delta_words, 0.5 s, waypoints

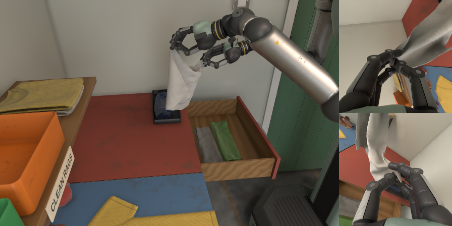R 143 395 1010, -95 30 -8, -25 -59 77, 0, tips 0 -1 143, 23 -6 142, 0 12 149, -23 -6 142. L 17 273 854, -82 41 40, 28 90 -34, 0, tips 0 -2 141, 23 5 142, 0 -15 150, -23 4 143. Base. Camera 1511, -1 54 84, 100 3 0

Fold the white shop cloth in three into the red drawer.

R right 5 down 5 away 35 tipaway 14 ccw 3 tipright 3t500514492i500500500m500482492r500500501 L right 40 down 40 near 10 tipaway 0t500490494i500500500m500520492r500500500 B500500500
